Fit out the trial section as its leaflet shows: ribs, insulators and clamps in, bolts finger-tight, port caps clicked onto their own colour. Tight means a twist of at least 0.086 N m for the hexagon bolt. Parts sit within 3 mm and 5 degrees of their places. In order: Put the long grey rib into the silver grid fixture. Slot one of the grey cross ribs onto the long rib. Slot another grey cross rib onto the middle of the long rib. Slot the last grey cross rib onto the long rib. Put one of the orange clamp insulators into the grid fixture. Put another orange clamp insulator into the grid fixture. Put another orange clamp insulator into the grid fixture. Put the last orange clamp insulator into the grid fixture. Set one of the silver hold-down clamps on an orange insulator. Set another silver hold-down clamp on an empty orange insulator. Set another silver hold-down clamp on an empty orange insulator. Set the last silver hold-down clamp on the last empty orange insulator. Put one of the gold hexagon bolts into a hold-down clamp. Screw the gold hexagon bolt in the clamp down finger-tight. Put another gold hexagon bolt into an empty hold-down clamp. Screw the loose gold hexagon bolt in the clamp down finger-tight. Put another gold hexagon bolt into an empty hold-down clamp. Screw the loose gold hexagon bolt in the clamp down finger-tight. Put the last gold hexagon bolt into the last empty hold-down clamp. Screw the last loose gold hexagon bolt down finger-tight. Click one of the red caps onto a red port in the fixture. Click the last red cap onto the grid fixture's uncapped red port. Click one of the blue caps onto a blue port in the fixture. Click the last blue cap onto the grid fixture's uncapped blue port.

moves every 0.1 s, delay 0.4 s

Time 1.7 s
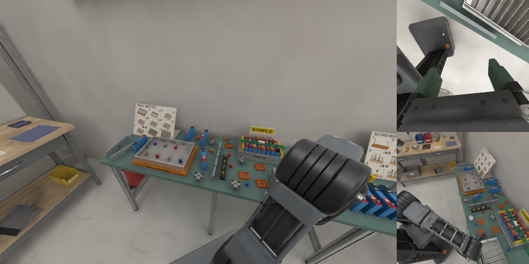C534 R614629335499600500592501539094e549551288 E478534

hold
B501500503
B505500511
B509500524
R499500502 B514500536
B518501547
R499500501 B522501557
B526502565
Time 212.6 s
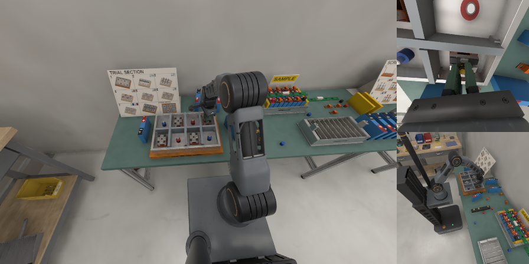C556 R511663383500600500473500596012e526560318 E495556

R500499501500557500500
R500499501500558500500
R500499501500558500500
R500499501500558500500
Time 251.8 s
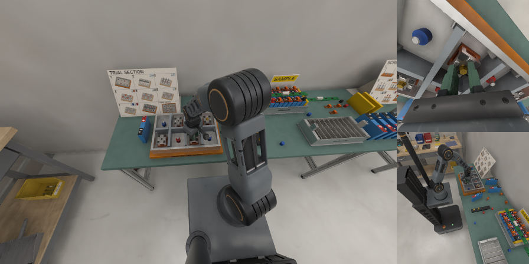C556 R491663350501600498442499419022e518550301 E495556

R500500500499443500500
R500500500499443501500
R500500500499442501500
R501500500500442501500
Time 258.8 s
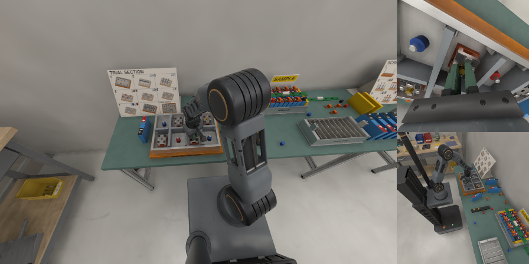C556 R491663350501600498425499433012e518550301 E495556

R500500500500488500500
R500500500500480500500
R500501500500472500500
R500501500500462501500
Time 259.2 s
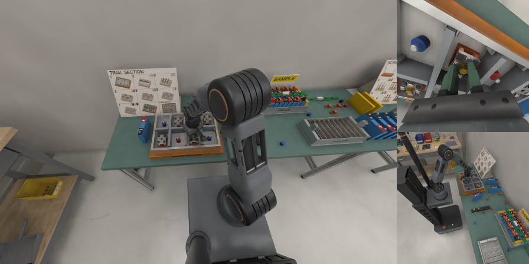C556 R491663350501600498426499433022e518550301 E495556

R500500500499452501500
R500499500499445501500
R500500500499443500500
R501500500500442501500
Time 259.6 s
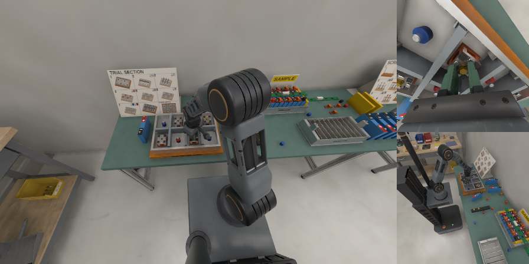C556 R491663350501600498446499416022e517550301 E495556

R500500500500442501500
R500500500499442501500
R500500500499442500500
R500500500499443501500
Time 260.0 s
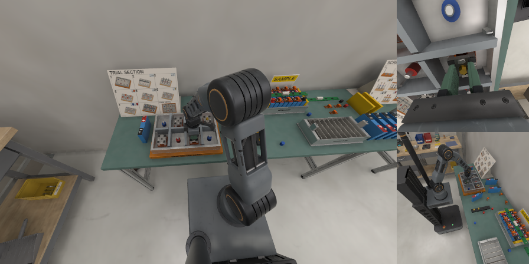C556 R491663350501600498519498402022e517550301 E495556

R500500500500443501500
R500500500500443501500
R500500500499442501500
R500499500499442501500
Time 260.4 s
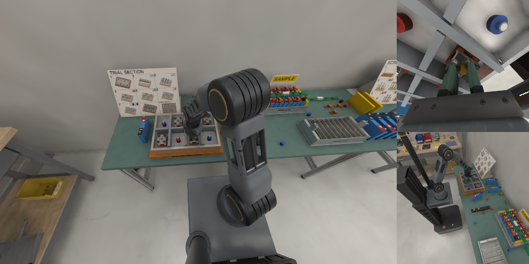C556 R491663350501600498585498448022e517550301 E495556

R500500500500442501500
R500500500500443501500
R500500500500443500500
R501500500499442500500
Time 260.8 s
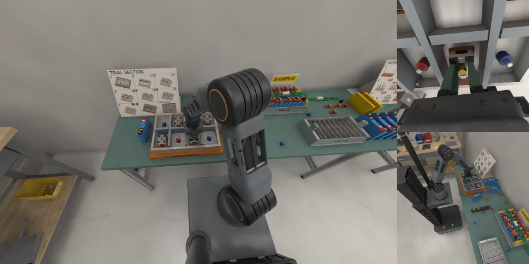C556 R491663350501600498596500528022e517550301 E495556

R500500500499442501500
R500500500499442501500
R500500500500442501500
R500500500500442501500
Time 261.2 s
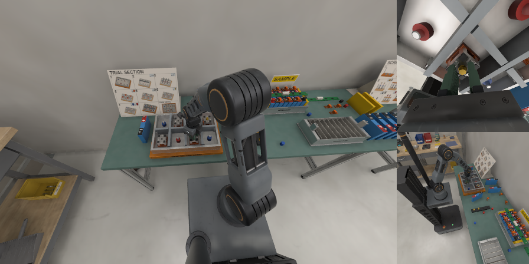C556 R491663350501600498543501590022e517550301 E495556

R500500500500443501500
R500500500500448501500
R500499500500457500500
R500499500500471500500
